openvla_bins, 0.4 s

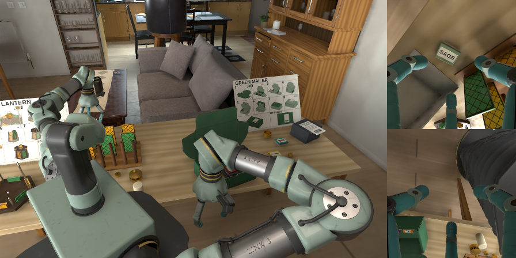R 44 246 723, -1 83 56, -100 -5 6, 73, tips 0 -45 146, 38 22 146, -39 22 147. L -533 -51 1271, -11 84 54, 99 9 6, 76, tips 0 46 147, 40 -23 146, -40 -23 146. Base. Camera 1605, 1 -83 -56

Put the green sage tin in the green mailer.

128 128 128 128 128 128 132 128 128 128 128 128 128 128 128 128 120 151 141 128 128 124 134 128 128 128 127 128 129 128 128 129 128 128 128
